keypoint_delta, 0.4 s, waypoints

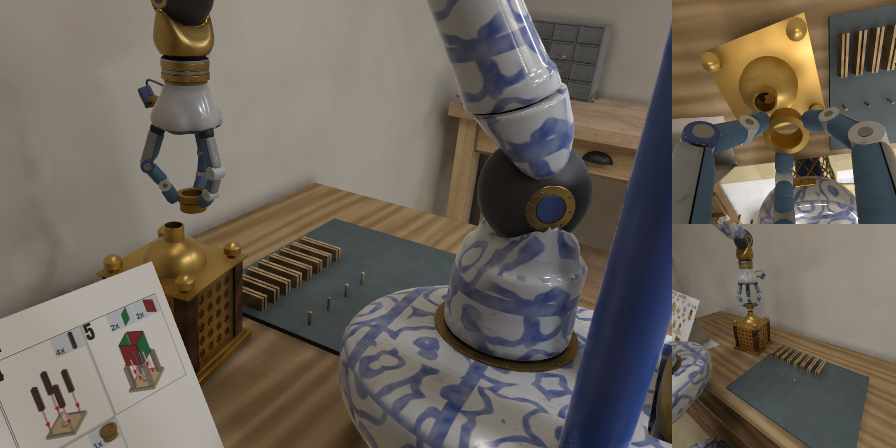R -179 289 767, 1 100 0, 94 -1 33, 35, tips 0 -23 146, 23 14 146, -23 13 146. Base. Camera 542, 2 39 92, 100 -6 0

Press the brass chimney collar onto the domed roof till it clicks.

R476507490513500504484501494t500515494i482489492m518490492 B500500500
